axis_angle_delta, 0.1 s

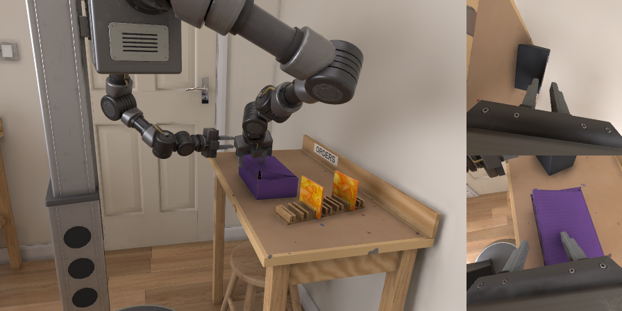R 417 26 898, 25 53 -81, 97 -18 18, 64. L 460 308 881, 99 14 -9, 9 1 100, 24. Base. Camera -64 -917 1260, 38 87 -31, 92 -39 4

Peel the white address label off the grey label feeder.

right position: -0.1 0.0 -1.0; rotation: 0.18 0.98 0.00 6.5; gripper: 6.4
left position: 1.6 0.2 -0.1; rotation: 0.07 -1.00 0.01 0.5
base: 0.0 0.0 0.0
